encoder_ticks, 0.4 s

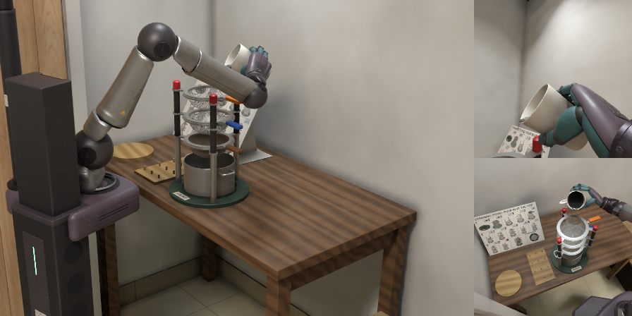R joints 56 32 28 93 103 71 -96, 614 -113 431, 54 78 -30, 61 -12 78, 78, tips 15 1 125, 21 94 126, 4 94 126, -12 93 121, -28 94 107. Torso joints 608. Base. Camera -1103 -1334 937, 75 55 -36, 59 -81 1
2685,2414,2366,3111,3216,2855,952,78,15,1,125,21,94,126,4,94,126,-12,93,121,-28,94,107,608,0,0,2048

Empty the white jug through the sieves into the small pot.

2681,2432,2362,3088,3206,2876,884,63,17,31,124,21,79,127,4,87,126,-12,89,121,-27,91,108,608,0,0,2048
